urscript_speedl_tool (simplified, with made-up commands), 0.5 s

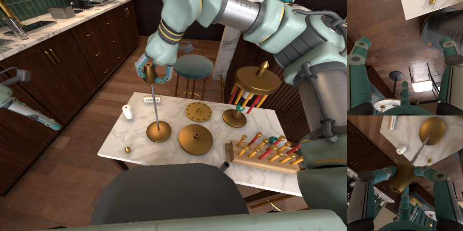R -74 246 394, -42 87 27, -8 26 -96, 42, tips 0 -30 146, 24 14 146, -26 14 146. L -415 298 207, 0 100 0, 100 0 6, 142, tips 0 82 147, 71 -41 147, -71 -41 147. Base. Camera 615, 0 76 64, 100 0 0

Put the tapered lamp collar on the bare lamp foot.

right: speedl(in_tool([0.010, 0.006, 0.020, 0.00, 0.00, 0.00]), a=5)
right: rq_move(207)
right: set_thumb([0.000, 0.000, 0.000])
right: set_index([0.000, 0.000, 0.000])
right: set_middle([0.000, 0.000, 0.000])
left: speedl(in_tool([0.000, 0.000, 0.000, 0.00, 0.00, 0.00]), a=5)
left: rq_move(0)
left: set_thumb([0.000, 0.000, 0.000])
left: set_index([0.000, 0.000, 0.000])
left: set_middle([0.000, 0.000, 0.000])
set_base([0.000, 0.000, 0.000])
